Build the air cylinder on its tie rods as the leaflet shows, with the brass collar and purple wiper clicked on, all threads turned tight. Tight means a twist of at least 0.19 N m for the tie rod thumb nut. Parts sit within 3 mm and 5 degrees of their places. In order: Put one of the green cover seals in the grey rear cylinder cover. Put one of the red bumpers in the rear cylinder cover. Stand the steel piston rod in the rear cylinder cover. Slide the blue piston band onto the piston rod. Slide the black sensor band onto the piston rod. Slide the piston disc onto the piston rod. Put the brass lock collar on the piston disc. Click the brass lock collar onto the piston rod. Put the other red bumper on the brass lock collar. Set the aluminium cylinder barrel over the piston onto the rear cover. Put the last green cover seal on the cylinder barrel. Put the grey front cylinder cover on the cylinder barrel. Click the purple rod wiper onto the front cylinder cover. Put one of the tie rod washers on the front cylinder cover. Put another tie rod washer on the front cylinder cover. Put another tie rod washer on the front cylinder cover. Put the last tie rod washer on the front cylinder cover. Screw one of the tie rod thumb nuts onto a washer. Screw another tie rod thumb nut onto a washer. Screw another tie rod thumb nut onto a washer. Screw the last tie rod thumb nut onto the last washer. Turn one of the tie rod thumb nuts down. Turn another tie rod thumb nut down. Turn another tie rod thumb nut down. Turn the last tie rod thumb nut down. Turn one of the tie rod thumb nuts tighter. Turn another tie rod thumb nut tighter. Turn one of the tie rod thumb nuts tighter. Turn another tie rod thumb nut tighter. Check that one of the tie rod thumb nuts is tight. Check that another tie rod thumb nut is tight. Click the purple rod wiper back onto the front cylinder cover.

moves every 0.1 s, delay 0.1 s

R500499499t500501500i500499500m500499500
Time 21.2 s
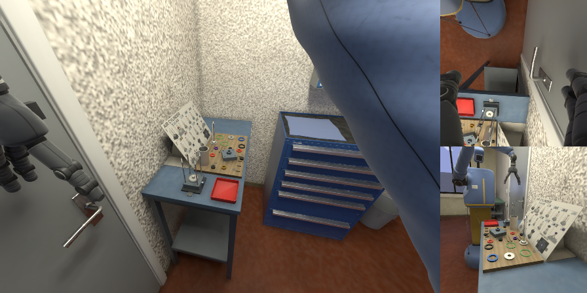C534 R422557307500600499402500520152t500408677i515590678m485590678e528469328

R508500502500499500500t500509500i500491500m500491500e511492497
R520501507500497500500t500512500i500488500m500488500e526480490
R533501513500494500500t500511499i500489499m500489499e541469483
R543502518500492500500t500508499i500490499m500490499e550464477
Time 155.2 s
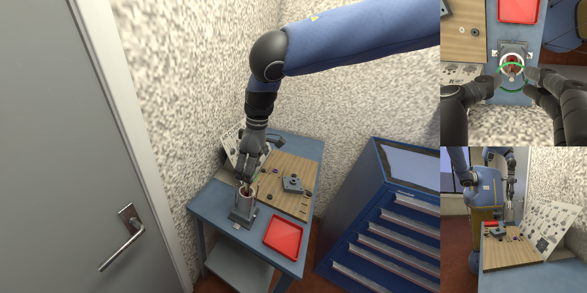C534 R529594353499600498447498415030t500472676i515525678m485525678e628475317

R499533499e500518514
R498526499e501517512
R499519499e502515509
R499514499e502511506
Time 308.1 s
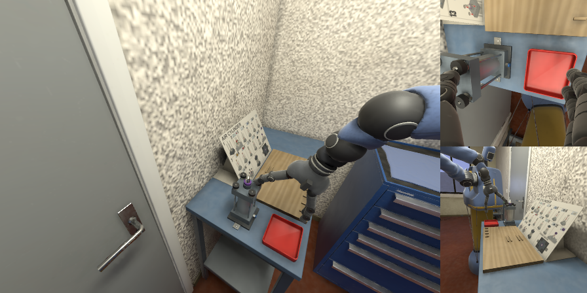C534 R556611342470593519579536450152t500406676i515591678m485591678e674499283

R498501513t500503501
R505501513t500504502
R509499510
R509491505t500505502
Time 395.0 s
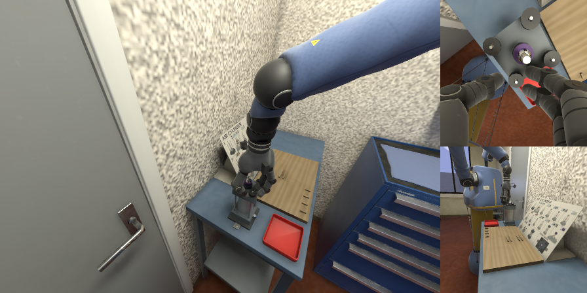C534 R530604342500600500592500538029t500474677i515526678m485525678e621464311

hold
hold
hold
Rt500505500i500495500m500495500
hold
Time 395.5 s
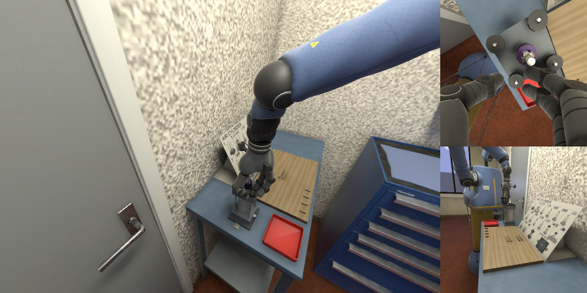C534 R530604342500600500590500544029t500474677i515525678m485524678e621464311

Rt500505500i500495500m500495500
Rt500505500i500494500m500495500
Rt500505500i500494500m500495500
Rt500505500i500494500m500499500
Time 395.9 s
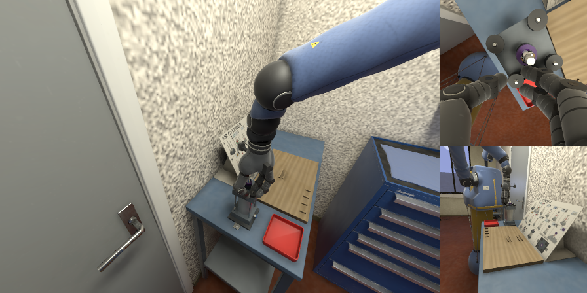C534 R530604342500600500590500544016t500481677i515519679m485519679e621464311

Rt500503499i500496499m500496499
Rt500516492i500487494m500486494
R499500499t500524488i500480491m500479491
Rt500524488i500480491
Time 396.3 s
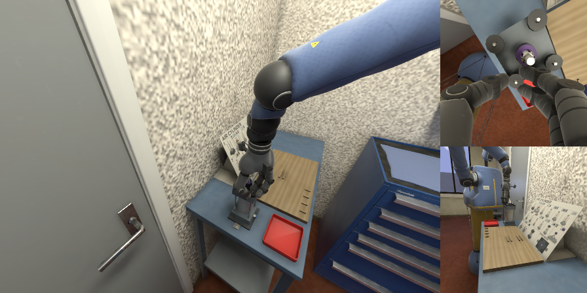C534 R530604342500600500590500544011t500483676i515517678m485517678e621464311

R499499499500505500500t500526486i500478490m500479491
R499499499500518500500t500529484i500476488m500477489
R499498498500530500500t500530483i500475488m500476489e504504501
R498498498500535500500
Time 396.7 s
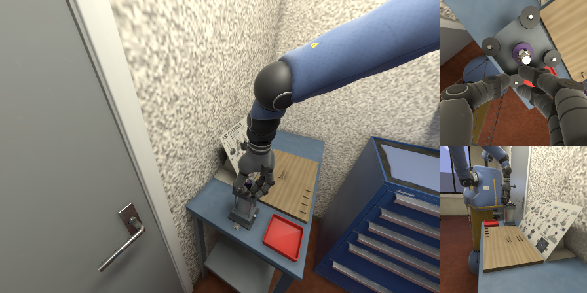C534 R530604342500600500598500522009t500484675i515515677m485516677e621465311

R498498498500536500500m500476489
R498498497500537500500e505505502
R498498496500537500500i500479490m500471487
R498498495500537500500i500480490m500471488e504504502
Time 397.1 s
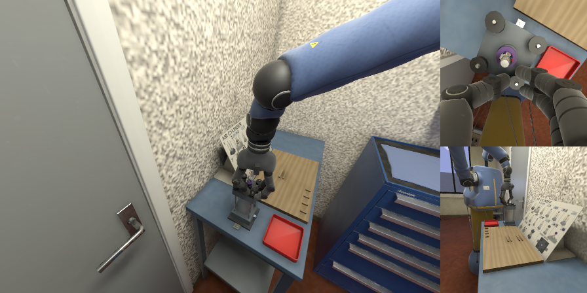C534 R530604343500600500597500477008t500485675i515510676m485520678e622466311

R497498495500531501500e504504502
R497498494500518500500e503503502
R497498494500506500500e502503501
Ri500490494
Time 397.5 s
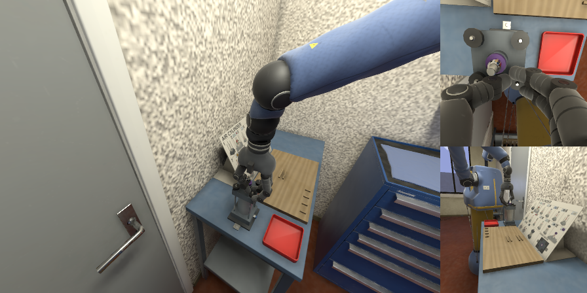C534 R530605343500600500584500445003t500486674i515502673m485520679e622467312

hold
Rt500518492i500494497m500482494
Rt500503499i500499499m500497499
Rt500499500i500501500m500501500
Rt500498500i500503500m500502500
Rt500497499i500505500m500503499
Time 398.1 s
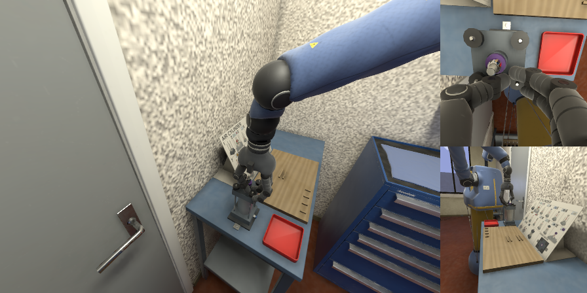C534 R530604343500600501584500445007t500483675i515502673m485522679e622467312

Rt500494500i500513502m500505500
Rt500491501i500522505m500505500
Rt500494502i500527507m500502500
Ri500531507m500499499
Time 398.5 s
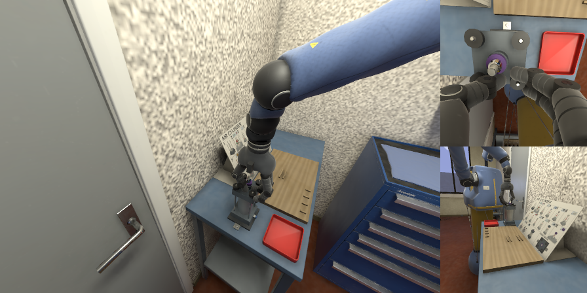C534 R530604343500600501583500445019t500475676i515506672m485527679e622467312

Ri500534508
R499499492499497500500i500536508
R500498492499489500500i500538508m500498500
R499500493499478500500i500535507
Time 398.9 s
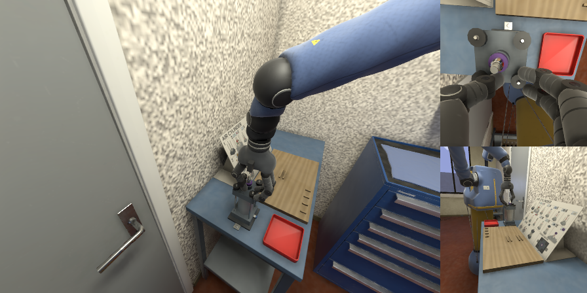C534 R530604342500600501587500451034t500474677i515536679m485525678e623467312

R499498499500465500500i500495500e499498498
R499499501499455499500i500482499
R499499500499451499500i500481498e498495497
R499499498500452500500i500489498
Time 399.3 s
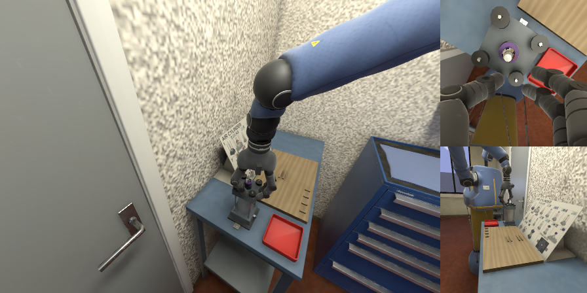C534 R530604343500600500600500509030t500474677i515530679m485524678e621465311

R500499498500463500500i500495499
R500501498500480500500
R499502499500492500500
Rt500502500i500498500m500498500
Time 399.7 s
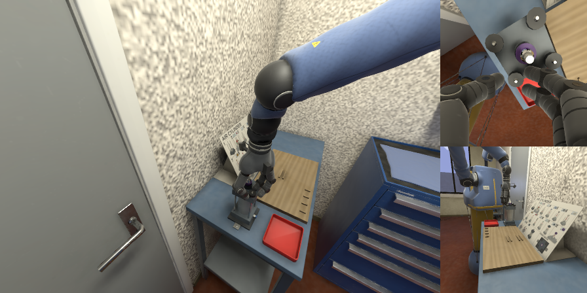C534 R530604342500600500590500544028t500474677i515525678m485524678e621465311

Rt500505500i500495500m500495500
Rt500505500i500495500m500495500
Rt500505500i500495500m500495500
Rt500505500i500495500m500495500
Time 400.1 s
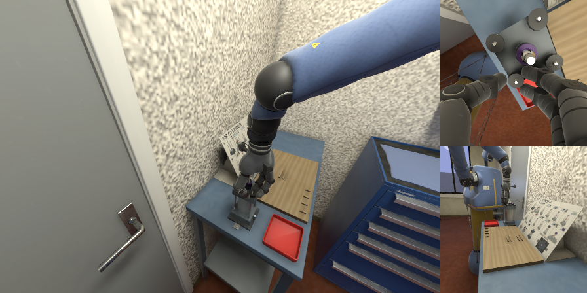C534 R530604342500600500589500545019t500479677i515520678m485520678e621465311

Rt500505500i500495500m500495500
Rt500500499i500500499m500494500
Rt500509496i500493497m500493497
Rt500522490i500483493m500485493
Rt500525489i500481493m500483492
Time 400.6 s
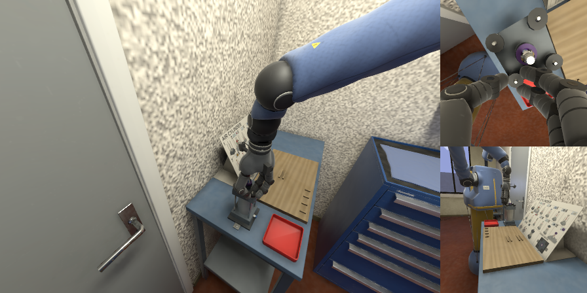C534 R530605342500600500590500544012t500482676i515518678m485515678e621465311

Rt500524488i500481492m500483492e499498498
R499498499500511500500t500526486i500479491m500481491
R498498499500525500500t500529484i500476489m500478489
R498498498500533500500t500531483i500474489m500477489
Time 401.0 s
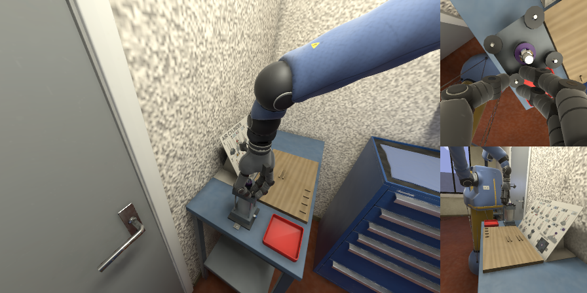C534 R530605342500600500596500528009t500484675i515517677m485515677e621465311

R498498498500535500500i500475489e503504501
R498498497500536500500i500477489m500475488
R498498497500537500500i500478490
R498498496500537500500e504505503
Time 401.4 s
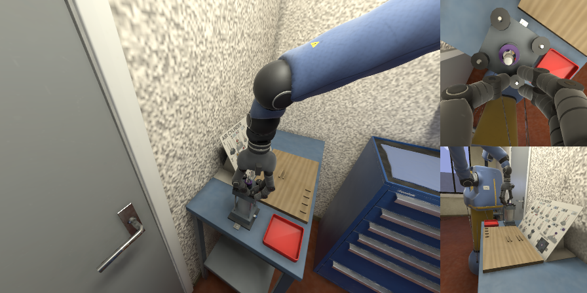C534 R530604343500600500599500485010t500484675i515514677m485519678e621465311

R497498495500536500500e502504503
R496498494500526500500e502503502
R496498493500512500500
hold
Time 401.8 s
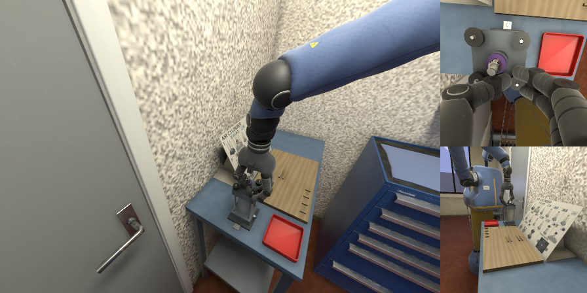C534 R530604343500600501584500445003t500486675i515503673m485519678e621467312

hold
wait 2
Rt500525487i500491495m500475490
Rt500511495i500496498m500489496
Rt500499500i500501500m500501500
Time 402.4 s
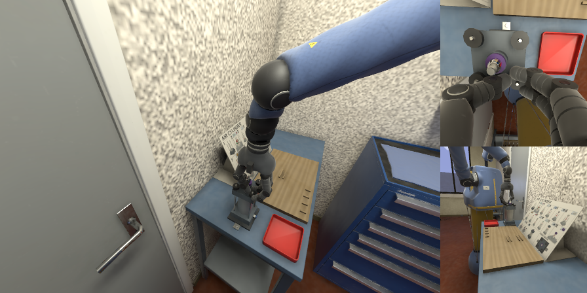C534 R530604343501600501583500445004t500485675i515503673m485520678e621466312

Rt500498500i500502500m500502500
Rt500497500i500504501m500503500
Rt500497500i500506501m500503500
Rt500493500i500517503m500506499
Rt500493501i500523505
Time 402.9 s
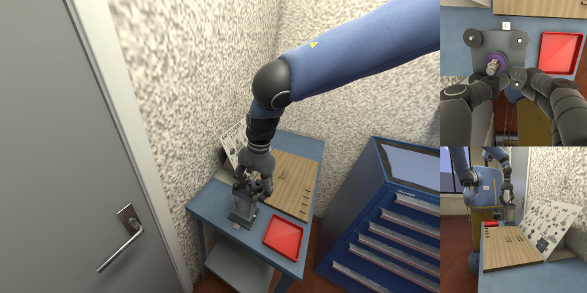C534 R530604343501600501583500445010t500481675i515504672m485524679e621466312

Ri500528507m500502500
Ri500530507m500498500
R498499491i500533508
R499491491t500499500i500535508
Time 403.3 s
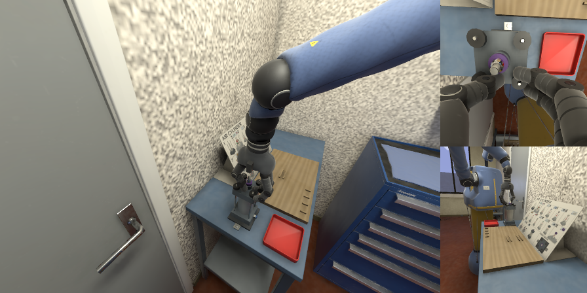C534 R530604343500600501584501445021t500475676i515509672m485527678e622466311

R499481491i500537508
R501469498499505500500i500519504
R505461509499510500500i500491499e509487479
R512467521499512500500i500483498e511491482
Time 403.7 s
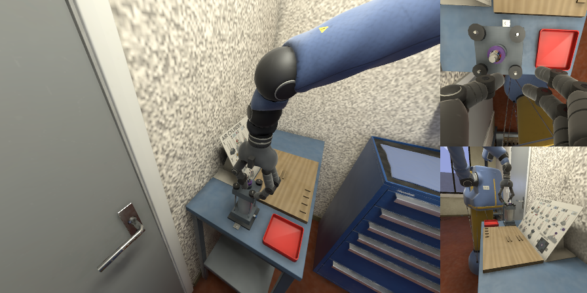C534 R530594343500600501581500441037t500474676i515543680m485525678e624462306

R518478529500512500500i500485498e511498489
R518501529500512500500e510509503
R514521522500512500500e507517514
R508529513500510499500
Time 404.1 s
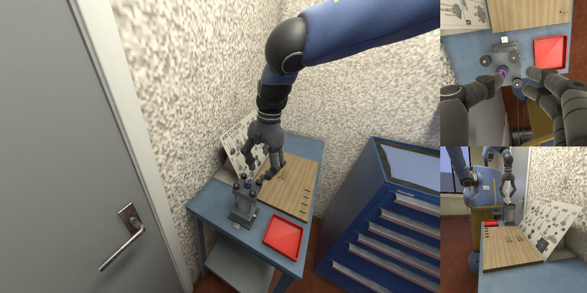C534 R537588353499600500571500429029t500474676i515526678m485525678e628462304

R503525505501508499500i500499500
R499515500
hold
hold
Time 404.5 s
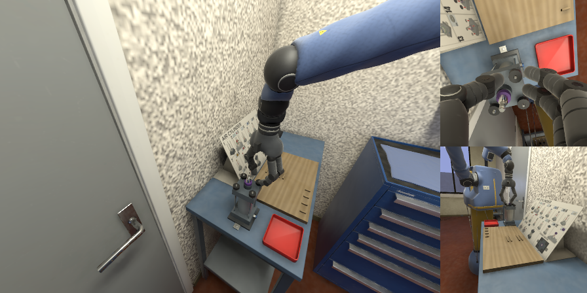C534 R539599357500600500562500422028t500474676i515525678m485525678e628468309

hold
R499505499
R498511498
R498513498
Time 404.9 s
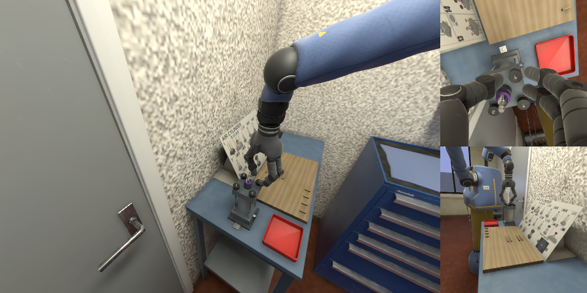C534 R539600357500600500562500422028t500474676i515525678m485525678e628469310

R499510499
R499505499
hold
hold
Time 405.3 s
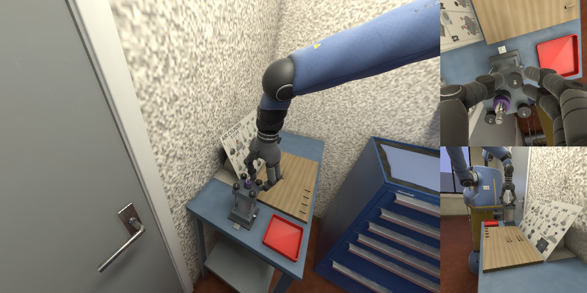C534 R539605356500600500562500422028t500474676i515525678m485525678e628472313

Rt500504500i500495500m500496500
Rm500495500
Rt500504500i500494500m500495500
Rt500504500i500494500m500495500
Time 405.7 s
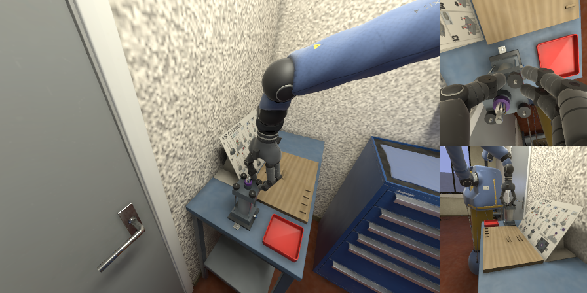C534 R539605356500600500562500422020t500478676i515520678m485521678e628472313

Rt500504500i500495500m500495500
Rt500504500i500494500m500495500
Rt500499500i500498500m500499500
Rt500512495i500490496m500491496
Rt500524489i500481491m500482492
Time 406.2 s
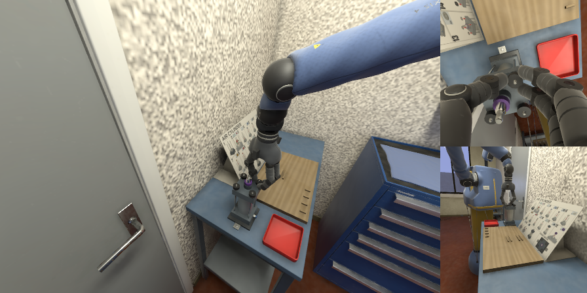C534 R539605356500600500562500422013t500481676i515515679m485517678e628472313

Rt500533482i500475487m500475488
R498499499500502500500t500531483
R498498499500512500500t500531483i500475488m500475489e503502500
R498498499500522500500
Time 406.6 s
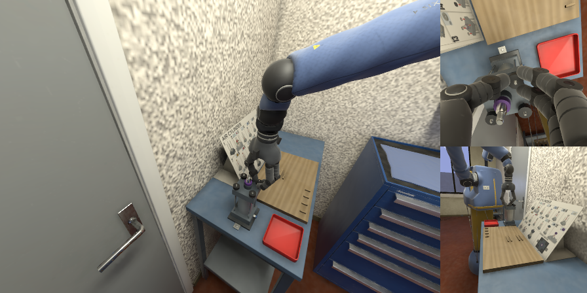C534 R539605356500600500557500418009t500483675i515514677m485516677e628472313

R498498499500528500500e504504501
R497498499500529500500
R497498499501529500500
R497498499501529501500
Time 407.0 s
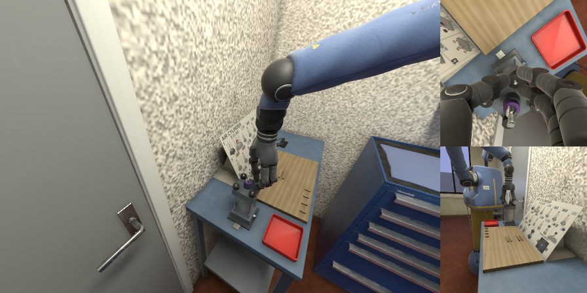C534 R539605356501600500520500402009t500483675i515514677m485516677e629473314

R498498500501529501500e506506501
R498498500500527500500
R497498500500518500500
hold
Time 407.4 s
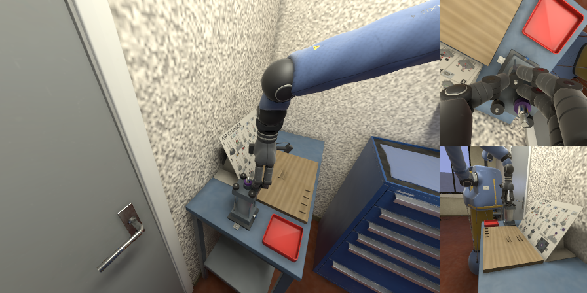C534 R539605357500600500485500401009t500483675i515514677m485516678e630475315

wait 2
Rt500516493i500487495m500487495
Rt500501500i500499500m500499500
Rt500499500i500501500m500501500
Rt500498500i500502500m500502500
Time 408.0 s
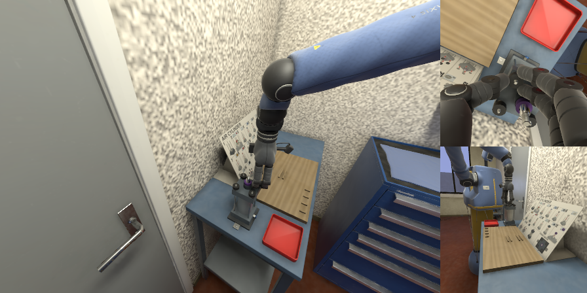C534 R539605357500600500484500401012t500482676i515515678m485518678e630475315

Rt500497499i500503499m500503499
Rt500494500i500508500m500506500
Rt500494501i500509500m500506500
Rt500496501i500509500m500504500
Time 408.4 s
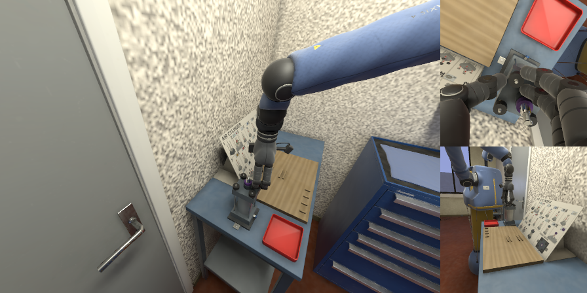C534 R539605357500600500484500401025t500476676i515522678m485523678e630475315

hold
Ri500501500
R499498498500497500500i500498500
R500496498500490500500m500502501
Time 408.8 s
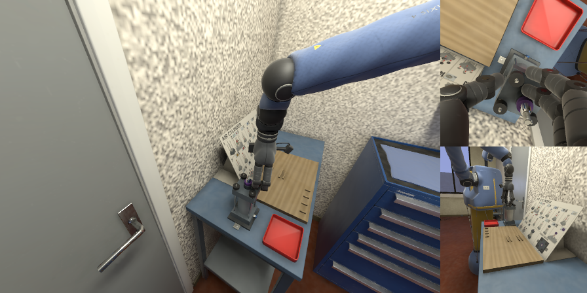C534 R539605357500600500484500401029t500474676i515527678m485524678e630475314

R500496499500479500500e501496495
R499497499500466500500m500500501e498494495
R498498499500457499500m500499500
R498498499500455499500
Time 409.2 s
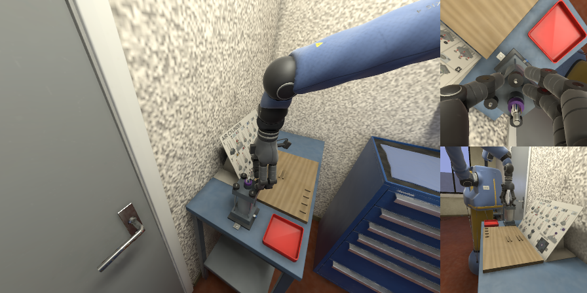C534 R539604357500600500522500402028t500474676i515525678m485525679e630473313

R498500498500464500500e498496498
R499502498500479500500
R499502499500491500500
hold
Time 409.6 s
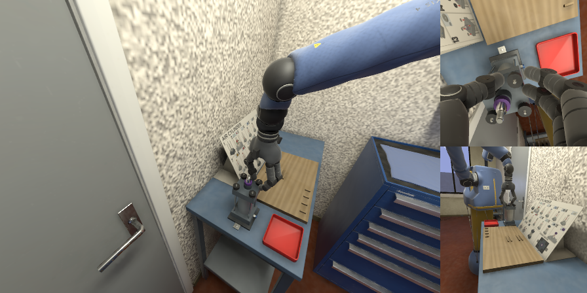C534 R539604356500600500562500422028t500474676i515525678m485525678e628471312

hold
Rt500504500i500497500m500495499
Rt500505500i500496500m500494499
Ri500496500m500495500
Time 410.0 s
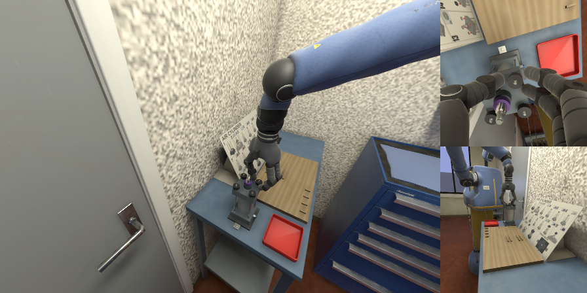C534 R539605356500600500562500422022t500477676i515523678m485521678e628471312

Rt500505500i500496500m500496500
Rt500505500i500496500m500496500
Rt500499500i500496500m500495500
Rt500499500i500496500m500501500
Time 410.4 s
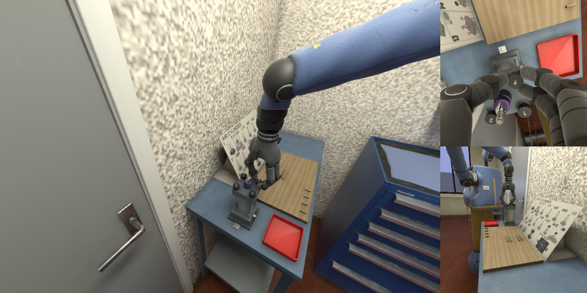C534 R539605356500600500562500422016t500480677i515518678m485518679e628471312

Ri500496501m500501500
Ri500496501
Rt500507497i500496498m500494498
Rt500517493i500489494m500486495
Rt500521491i500485493m500483494
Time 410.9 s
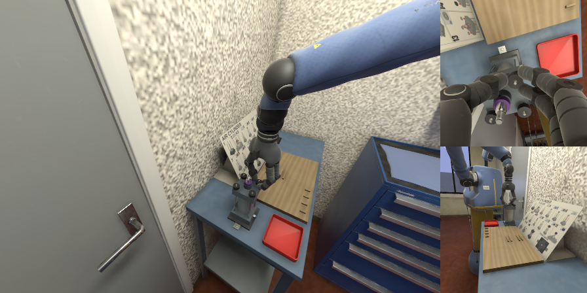C534 R539605356500600500562500422012t500481676i515515678m485517678e628471312

R498498499500502500500t500522490i500484493m500482493
R498498499500512500500t500525488i500482492m500479491
R498498498501522500500t500527486i500479491m500477490
R498498498501528500500t500530483i500477489m500474488
